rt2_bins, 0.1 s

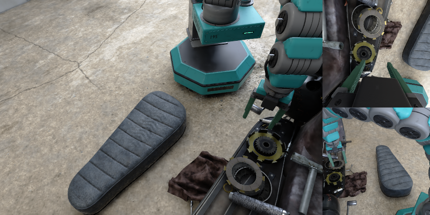R 638 -34 373, -2 -4 -100, -60 -80 4, 66. Camera 983 -321 915, -63 0 -78, 9 99 -8

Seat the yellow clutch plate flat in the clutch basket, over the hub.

0 128 127 132 130 127 128 1
